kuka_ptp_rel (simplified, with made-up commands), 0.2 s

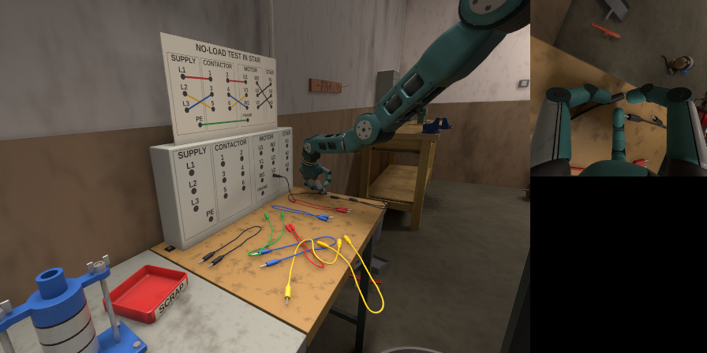R joints 25 39 43 -14 -49 152, 534 -322 22, -27 -45 -85, -96 8 27, 25, tips 0 -21 137, 18 10 136, -18 10 137. Torso joints 677. Base. Camera 147 667 381, 55 -79 -27, -82 -57 -4

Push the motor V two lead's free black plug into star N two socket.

PTP_REL {A1 0.15, A2 1.06, A3 -4.15, A4 -0.65, A5 3.05, A6 0.89}
